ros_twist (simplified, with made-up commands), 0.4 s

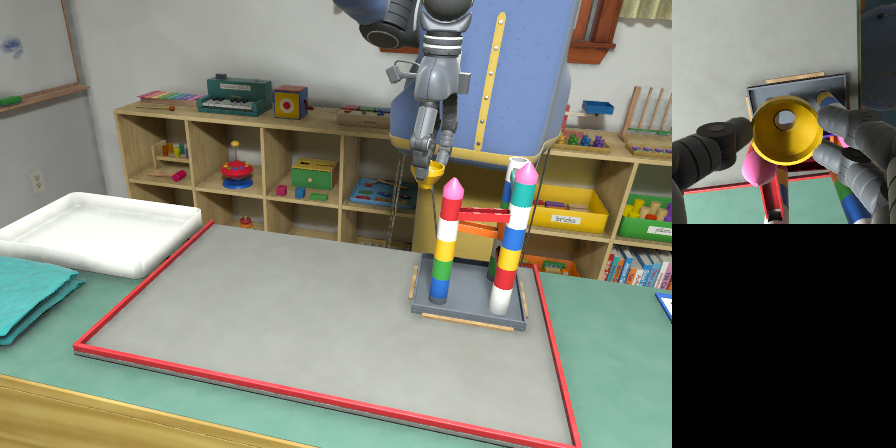R 561 31 275, 0 0 -100, -100 0 0, 47, tips 0 -35 176, 15 35 178, -15 34 178. Base. Camera 1354 229 548, -81 -38 -44, -44 90 3

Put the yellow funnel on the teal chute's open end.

twist: {linear: {x: -0.122, y: 0.156, z: 0.117}, angular: {x: -0.01, y: 0.02, z: 0.00}}
gripper: {position: 0.032}
thumb: {thumb_x: 0.000, thumb_y: 0.000, thumb_z: 0.000}
index: {index_x: 0.000, index_y: 0.000, index_z: 0.000}
middle: {middle_x: 0.000, middle_y: 0.000, middle_z: 0.000}
cmd_vel: {linear: {x: 0.000, y: 0.000}, angular: {z: 0.000}}
